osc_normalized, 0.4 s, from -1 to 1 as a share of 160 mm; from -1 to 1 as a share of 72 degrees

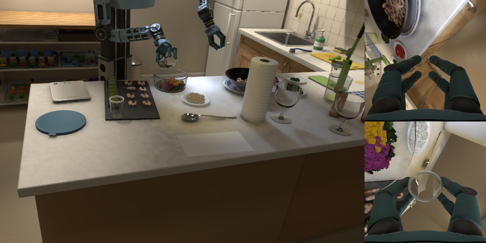R 518 -181 1074, 79 -43 -44, 55 19 81, 49, tips 19 -32 131, 19 33 131, -19 32 131, -19 -32 131. L 511 308 1073, 57 12 -81, -80 -13 -58, 15, tips 19 16 131, 19 -15 131, -19 -16 131, -19 15 131. Base. Camera 1525 -1374 1570, -52 71 -47, 77 63 9

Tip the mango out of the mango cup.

[0.070, -0.241, 0.053, 0.453, 0.060, -0.050, 0.39, 0.000, 0.000, 0.000, 0.000, 0.000, 0.000, 0.000, 0.000, 0.000, 0.000, 0.000, 0.000, 0.000, 0.000, 0.000, 0.000, 0.000, 0.000, 0.74, 0.000, 0.000, 0.000, 0.000, 0.000, 0.000, 0.000, 0.000, 0.000, 0.000, 0.000, 0.000, 0.000, 0.000, 0.000]
